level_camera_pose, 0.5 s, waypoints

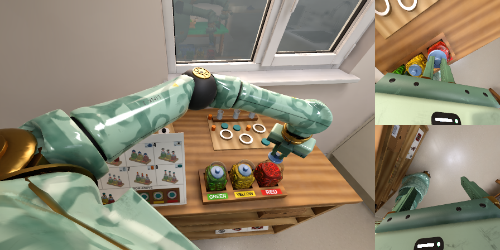R 546 411 -85, 0 100 0, 81 0 -59, 110. L 325 449 300, 11 99 13, 76 0 -65, 17. Base. Head 36 45. Camera 645, 0 71 71, 100 0 0
R637603229500600500581500441110 L581612325511599513576500435017 B500500500 E500500

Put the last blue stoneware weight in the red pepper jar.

R636603229 L584616323512598513576499435009
